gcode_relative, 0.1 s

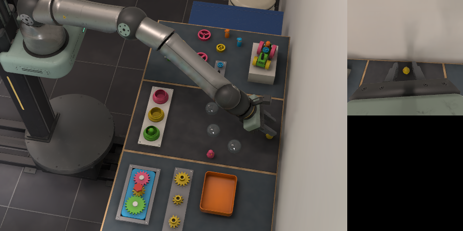R 869 -208 63, 68 9 -73, 13 -99 0, 38. Base. Camera 758 -1122 1514, -12 52 -84, 98 19 -2

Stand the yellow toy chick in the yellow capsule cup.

G91 G1 X-0.4 Y0.1 Z-2.5
